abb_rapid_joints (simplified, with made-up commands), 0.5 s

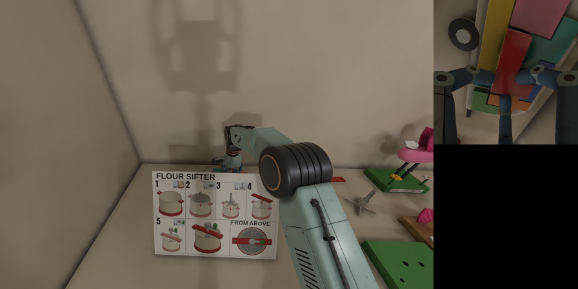R joints -13 42 65 -2 64 28, 591 140 40, 0 0 -100, 97 -24 0, 31, tips 0 -25 132, 21 11 133, -20 11 132. Torso joints 215. Base. Camera 63 210 628, 80 0 -60, 0 -100 0
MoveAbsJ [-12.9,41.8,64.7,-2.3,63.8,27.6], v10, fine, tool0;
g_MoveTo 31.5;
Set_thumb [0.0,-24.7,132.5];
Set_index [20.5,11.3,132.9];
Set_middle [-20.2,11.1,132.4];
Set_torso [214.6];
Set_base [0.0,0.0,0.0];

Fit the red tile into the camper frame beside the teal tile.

MoveAbsJ [-12.7,42.0,65.4,-1.7,62.6,28.4], v10, fine, tool0;
g_MoveTo 16.5;
Set_thumb [0.0,-21.7,130.5];
Set_index [13.6,7.8,128.7];
Set_middle [-13.3,9.1,128.5];
Set_base [0.0,-0.2,0.0];
